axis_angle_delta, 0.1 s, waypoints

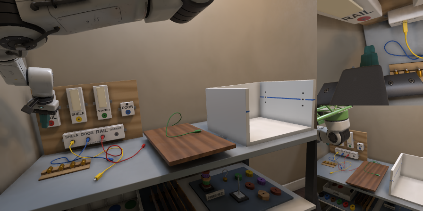R 804 465 175, 45 22 -87, -10 -95 -29, 0. Base. Camera -5 231 305, 92 -36 -14, -37 -92 -10

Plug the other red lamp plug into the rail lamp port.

position: -1.7 -1.5 -0.3; rotation: 0.80 0.58 -0.15 0.5; gripper: 2.0
base: 0.0 0.0 0.0
